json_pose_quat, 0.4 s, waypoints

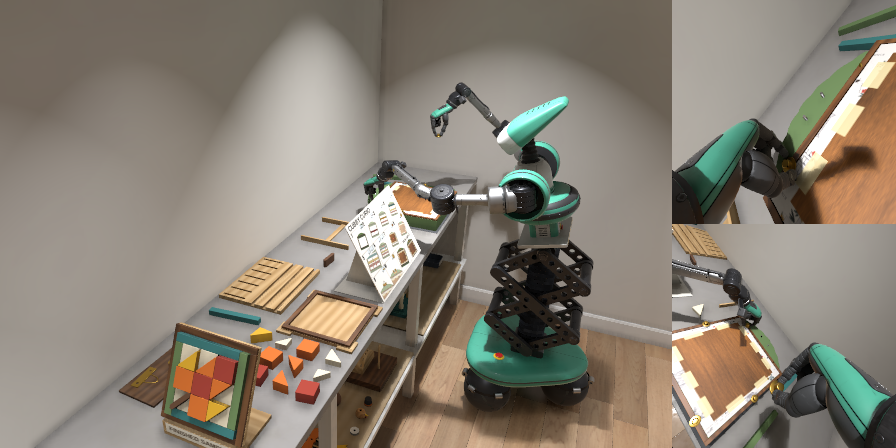R 527 -227 339, -3 3 -100, 91 40 -2, 2, tips 16 34 124, 16 58 126, 7 45 62, -10 43 56, -22 42 51. L 736 30 70, 1 -1 -100, -92 39 -1, 11, tips 15 -29 124, 15 -65 125, 6 -44 65, -10 -42 58, -21 -41 53. Base. Camera -102 2269 1089, 38 -82 -43, -91 -42 0
{"right": {"position": [0.527, -0.227, 0.339], "rotation": [0.021, -0.546, -0.838, -0.002], "gripper": 0.002, "thumb": [0.016, 0.034, 0.124], "index": [0.016, 0.058, 0.126], "middle": [0.007, 0.045, 0.062], "ring": [-0.010, 0.043, 0.056], "little": [-0.022, 0.042, 0.051]}, "left": {"position": [0.736, 0.030, 0.070], "rotation": [0.000, -0.552, 0.834, -0.005], "gripper": 0.011, "thumb": [0.015, -0.029, 0.124], "index": [0.015, -0.065, 0.125], "middle": [0.006, -0.044, 0.065], "ring": [-0.010, -0.042, 0.058], "little": [-0.021, -0.041, 0.053]}, "base": [0.000, 0.000, 0.000]}

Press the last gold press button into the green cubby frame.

{"right": {"position": [0.628, -0.210, 0.238], "rotation": [0.036, -0.547, -0.836, -0.011], "gripper": 0.000, "thumb": [0.018, 0.046, 0.121], "index": [0.018, 0.046, 0.121], "ring": [-0.011, 0.043, 0.055], "little": [-0.021, 0.041, 0.052]}, "left": {"position": [0.710, 0.039, 0.142], "rotation": [-0.001, -0.543, 0.840, -0.003], "gripper": 0.015, "thumb": [0.015, -0.026, 0.124], "index": [0.015, -0.068, 0.126], "middle": [0.006, -0.044, 0.072], "ring": [-0.010, -0.041, 0.065], "little": [-0.021, -0.040, 0.058]}}
